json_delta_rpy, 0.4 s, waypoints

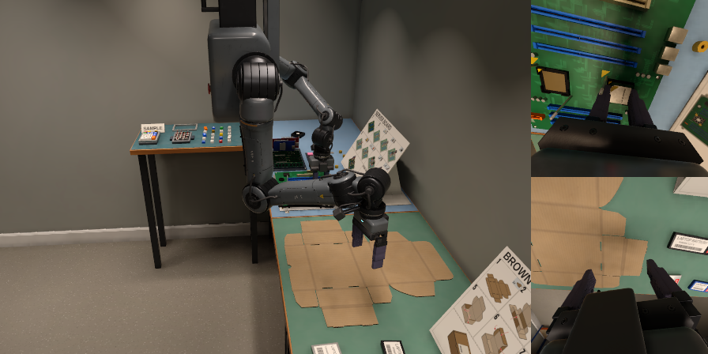R 313 -447 171, 0 0 -100, 24 -97 0, 94. L 326 210 41, 0 0 -100, 100 -2 0, 33. Base. Camera -44 -1410 897, 8 89 -45, 100 -9 -1

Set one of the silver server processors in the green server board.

{"right": {"position": {"x": 0.3, "y": -0.4, "z": 0.3}, "rotation": {"roll": 0.3, "pitch": -0.1, "yaw": -0.4}}, "left": {"position": {"x": -0.7, "y": -0.3, "z": -2.3}, "grip": 0.46}, "base": {"forward": 0.1, "left": 0.1, "turn_left": 0.0}}
